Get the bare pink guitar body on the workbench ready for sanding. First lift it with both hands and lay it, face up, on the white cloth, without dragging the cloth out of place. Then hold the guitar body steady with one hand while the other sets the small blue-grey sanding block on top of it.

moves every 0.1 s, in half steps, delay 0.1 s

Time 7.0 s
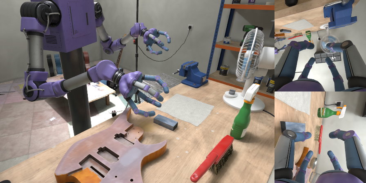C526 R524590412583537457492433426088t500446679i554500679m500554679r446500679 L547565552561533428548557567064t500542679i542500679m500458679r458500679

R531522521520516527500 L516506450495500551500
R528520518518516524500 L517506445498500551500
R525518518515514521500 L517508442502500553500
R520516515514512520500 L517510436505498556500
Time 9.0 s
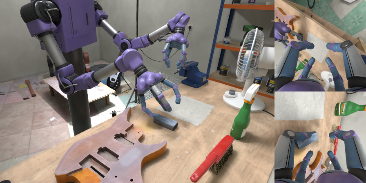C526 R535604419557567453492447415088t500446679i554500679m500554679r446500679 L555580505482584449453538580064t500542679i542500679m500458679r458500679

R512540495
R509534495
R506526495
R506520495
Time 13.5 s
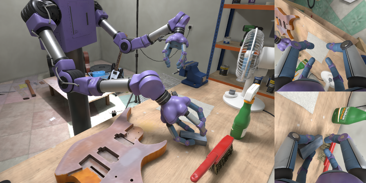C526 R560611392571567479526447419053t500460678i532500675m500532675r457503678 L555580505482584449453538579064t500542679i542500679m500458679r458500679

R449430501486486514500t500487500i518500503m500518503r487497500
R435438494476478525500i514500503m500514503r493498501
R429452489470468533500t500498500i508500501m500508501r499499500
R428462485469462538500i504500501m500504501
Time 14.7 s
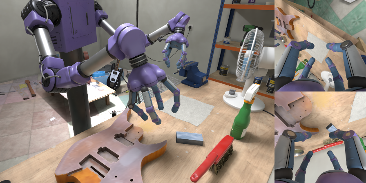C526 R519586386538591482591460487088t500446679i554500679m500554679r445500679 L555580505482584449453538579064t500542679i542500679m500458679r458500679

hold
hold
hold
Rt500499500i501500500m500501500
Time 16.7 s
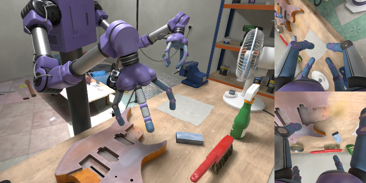C526 R509586384531593482595471512162t500408679i646500658m500589679r354500657 L555579505482584448430526566064t500542679i542500679m500458679r458500679

R452514493490470510500t500507500m500489500 L500500500509458526500
R451514491490468510500t500508500m500489500 L500502500509456526500
R451516491490468510500t500508500m500489500 L500500500509456526500
R451516491490468510500t500508500m500489500 L500500500509458526500
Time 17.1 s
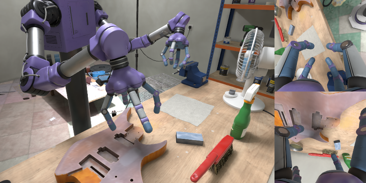C526 R499589382528594482591479535139t500417679i646500657m500576679r354500658 L555579505482584449409506541064t500542679i542500679m500458679r458500679

R451518491492466512500t500508500m500488500 L500498500509458526500
R453522490493468511500t500508500m500488500 L500500500509456526500
R455522490495470509500t500510500m500488500 L500500500510456525500
R458522490495474509500t500511500m500487500 L499500498510460525500
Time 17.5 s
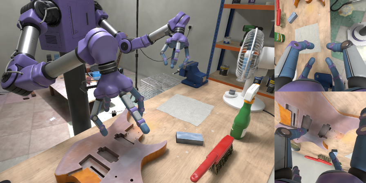C526 R487594380525595482579491560111t500429679i646500657m500560679r354500658 L555580505482584448402482505064t500542679i542500679m500458679r458500679

R464524491495476509500t500512500m500487500 L499500498509462524500
R469524494495478507500t500512500m500489500 L500502500507466521500
R472522495497482505500t500512500m500494500 L500500500504470517500
R478520495498486504500t500512500m500496500 L500500500504476515500
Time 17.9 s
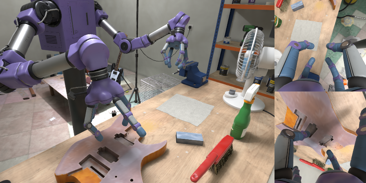C526 R479599379522596482568498573081t500444679i646500657m500545679r354500658 L555580505482584449408467478064t500542679i542500679m500458679r458500679

R482516497498488504500t500502500m500497499 L501500502505482512500
R489510499t500505498i497500502m500490496r502500501
R496502498500498500500t500505500i501500500m500499500r500501500
Rt500504500i501500499m500502501r499500499
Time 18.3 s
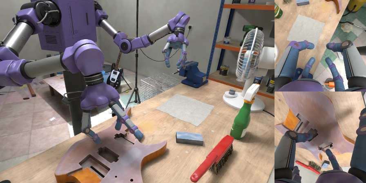C526 R476602378521596482563500578066t500453678i644500659m500538677r356500659 L555579505482584449414461467064t500542679i542500679m500458679r458500679

Rt500503501
R500502500
R504516499
R506530498m500501500
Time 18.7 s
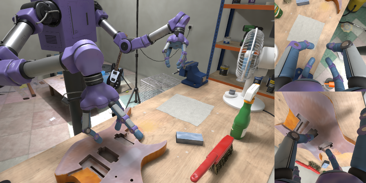C526 R476602378522596483563500578065t500457679i646500658m500542679r354500658 L555579505482584449414462467064t500542679i542500679m500458679r458500679

R509536495
R509536495
R508534494
R506530495
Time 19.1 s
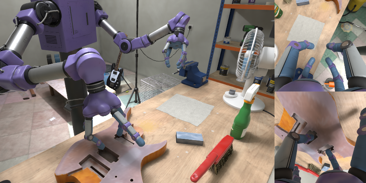C526 R478609377522596483563500578066t500457679i646500657m500543679r354500657 L555579505482584449414462467064t500542679i542500679m500458679r458500679

R505522496
R503516497
R502508499
hold
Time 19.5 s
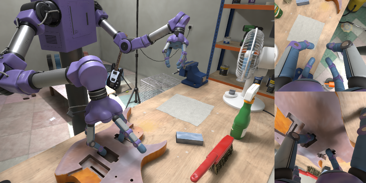C526 R479614376522596483563500578066t500457679i646500657m500543679r354500657 L555579505482584449414462467064t500542679i542500679m500458679r458500679

hold
Rt500506500m500494500
Rt500512500m500488500
Rt500512500m500488500
Rt500505500m500495500
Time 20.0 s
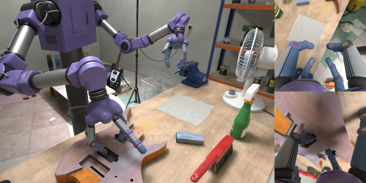C526 R479614376522596483563500578054t500463679i646500657m500538679r354500657 L555579505482584449414462467064t500542679i542500679m500458679r458500679

Rt500505497i498500502m500491496r502500502
Rt500513493i494500505m500480490r506500505
Rt500520489i492500506m500470483r507500506
Ri492500506r508500506
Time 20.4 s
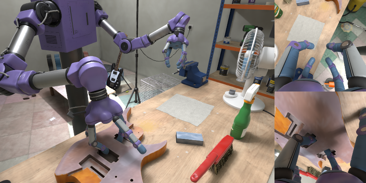C526 R479614376522596483563500578044t500469678i642500661m500532679r358500661 L555579505482584449414462467064t500542679i542500679m500458679r458500679

Rt500520490i492500506m500470484r508500506
Ri492500506r508500506
Ri492500505r508500505
Ri492500505r508500505
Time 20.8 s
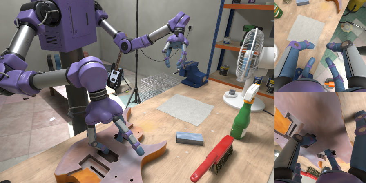C526 R479615376521596483563500578043t500469678i636500665m500532678r366500667 L555579505482584449414462467064t500542679i542500679m500458679r458500679

Ri492500505r508500505
Ri492500505r508500505
Ri492500505r507500504
R502498499
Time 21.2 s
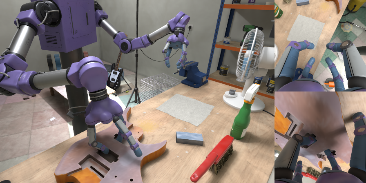C526 R479615376521596484563500578043t500469678i631500668m500532678r377500674 L555579505482584449414462467064t500542679i542500679m500458679r458500679

Ri492500505
Ri492500505r502500501
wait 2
Ri492500505r502500500
hold
Ri492500505r502500501
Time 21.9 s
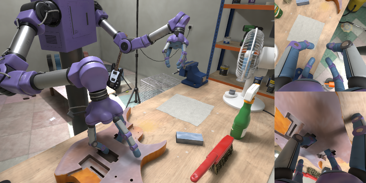C526 R479614376520597484563500578043t500469678i629500670m500532678r383500676 L555579505482584449414462467064t500542679i542500679m500458679r458500679

hold
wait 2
R505498512497504497500 L495506491498504501500
R506498526497508497500 L490512482497508503500
R511498545497512497500i492501504m499471484r501500500 L487516475496510501500
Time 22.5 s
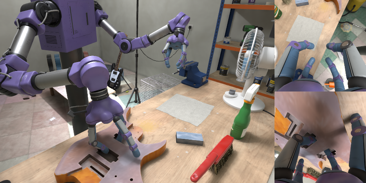C526 R479614377519597484564500577043t500469678i627498672m501531678r384500677 L554580504480583448413461469064t500542679i542500679m500458679r458500679

R513498559496516495500 L486518470496512501500
R514498574498522494500t500521489i494503503 L483522467495514504500
R516500583498526494500i493504503m497472485 L482524463494516505500
R520500587496526495500 L480526460493518504500
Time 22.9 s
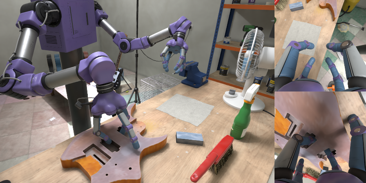C526 R481614392516597481574501567043t500468679i621496674m502531678r385500677 L550585496472581448412457481064t500542679i542500679m500458679r458500679

R523500587496528495500 L479528455493520504500
R528500584495528494500 L479528455493518504500
R531500581495524494500 L480526460494518505500
R536498574495522494500 L482524463494516505500
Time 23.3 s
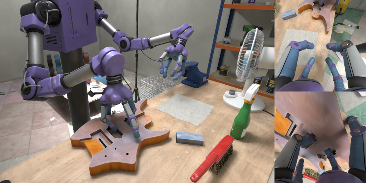C526 R486614408513597479584501554043t500468679i617497676m501531678r385500677 L545591487462577449411454496064t500542679i542500679m500458679r458500679

R539498566496518495500 L483522464494514505500
R539498553496514495500 L484522469495512504500
R539498543497512497500 L487518472497512503500
R537498535 L488516473497512503500
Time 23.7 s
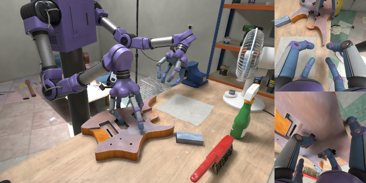C526 R493614418512596476589501546043t500468679i618499675m501531678r385500677 L542595480455574450413451506064t500542679i542500679m500458679r458500679

R533498527500506497500 L491514476497510503500
R525498521500506497500i497501502m496473485 L492510481497506503500
R518498516 L493508485498504501500
R512498511 L496506493
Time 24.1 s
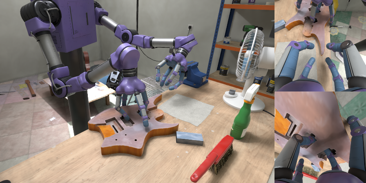C526 R499614423511596476590501543043t500468679i620498675m501531678r385500677 L540598476450572452415449512064t500542679i542500679m500458679r458500679

L500502497499502498500
L500500500
L500500500500500500500
L498502501
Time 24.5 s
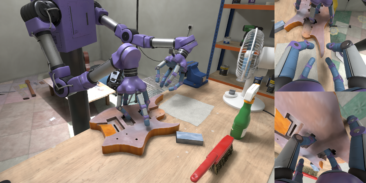C526 R499614424511596476590501543043t500468679i620498675m501531678r385500677 L539598475450572453415450514064t500542679i542500679m500458679r458500679

L493512501
L487524500
L483534501500498500500
L483538501
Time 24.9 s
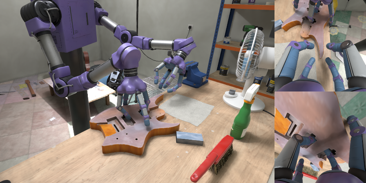C526 R500614424511596476590500543043t500469678i620498675m501531678r385500677 L538602475450572453415449513064t500542679i542500679m500458679r458500679

L486540499
L491538495
L493534495
L496530495
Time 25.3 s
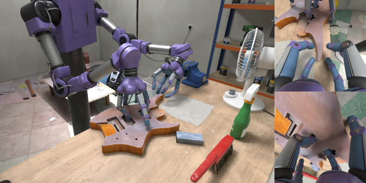C526 R500614424511596476590500543043t500469678i620498675m500531678r385500677 L535611474450572452415449513064t500542679i542500679m500458679r458500679

L496524495
L497520497t500496500i496500500m500504500r504500500
L499514498t500495498i493500498m500508497r508500497
L500510500t500496500i496500500m500505500r505500500
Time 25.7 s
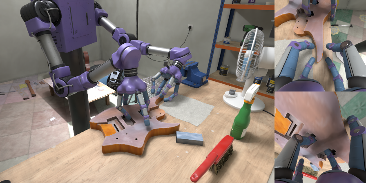C526 R500614424511596476590500543043t500469678i620498675m500531678r385500677 L534615474450572452415449513060t500540679i540500679m500460679r460500679

L500506500t500495500i495500500m500504500r504500500
L500504500t500490501i492500501m500508501r508500501
L500504500t500492500
L500504500t500496498i493500497m499507497r508500497
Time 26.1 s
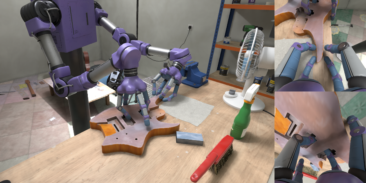C526 R500614424511596476590500543043t500469678i620498675m500531678r385500677 L534616474450572452415449513040t500529679i532500679m500470679r469500679

L500504500t500492495i485500492m500515492r515500492
L498506501t500486492i476500487m500523487r523500487
Lt500483491i476501487m499522488r521500488
Li481505490m497517491r518499490
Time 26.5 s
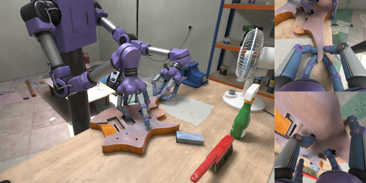C526 R500614424511596476590500543043t500469678i620498675m501531678r385500677 L534617474450572452415449513030t500527677i523496674m503478674r479501674

Lt500484491i485509492m494516492
Rt501521489m496472485 Li486510492r516497491
Lt500484491i486511492m493515491
Li486512492m492515491r516496490
Li486513492
hold
Lt500483491i486515493m491515492r517495490
hold
Lt500483490i487517492m490514492r517494489
hold
L500500500t500482490i487519492m489514492r518494488
hold
Li488520492r519493488
hold
Lt500481489m488513492r519492487
Rt501521489m495472485
hold
Lm486513492
R503496500 L500498500
R507488499 L503490500
R514478499499500498500 L507480502500498500500i488520493m485513492r520491487
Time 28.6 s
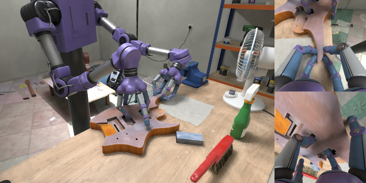C526 R500614424511596476590500543043t500469678i620498675m500531678r385500677 L534617474450572452415450513029t500527676i522495674m503479674r480502674

R523464496499498498500 L511468504498494501500
R527454495497496497500 L514462504498494501500
R531446500497492497500 L516458507498492501500
R534440503499492498500 L515458511500492500500m484514492r521490486
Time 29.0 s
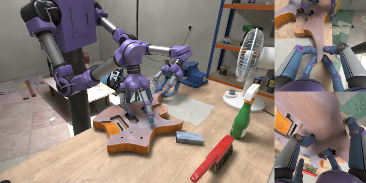C526 R505608423513596476589500546043t500469679i616500677m501531679r385500677 L537610474452572450414450509028t500526676i522495675m503479674r480502674

R534446506500492500500 L511468517500490500500
R530462509500492500500 L510478518498490501500
R516480507500494500500 L505490512
Rt500509496m503483491 Lt501483490i486520491m483514492r521489486
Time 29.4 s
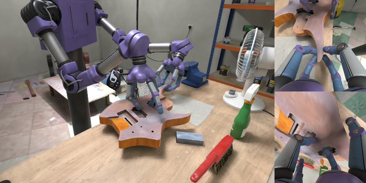C526 R511600424514596477586499551018t500481673i616500677m497519673r385500677 L539604477456573447414450504027t500525676i523495675m503479675r480502674

R499512498t500503501m504495499 L500492497t500501501i490491493m501522486r518499489
Rt500486511i530500481m503520514r469500480
Rt500490507i528500482m502512510r471500482 Li490492494
Rt500489506i521500485m501516510r478500485 Lt500502502i492496495m496516490r515496491
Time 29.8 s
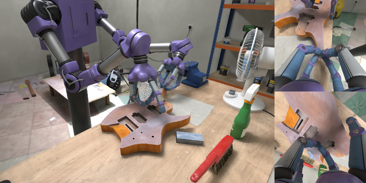C526 R512600424514596477585500552013t500482676i632500668m499514673r368500668 L540604478455572447414449504010t500512668i512502669m505482673r482505673

Rt500494503i508500493r492500493 L500500500500500500500i494499497m495514491
R500500500r497500497 L500500500
Rt500499500
Rt500501499m500501500r497500497
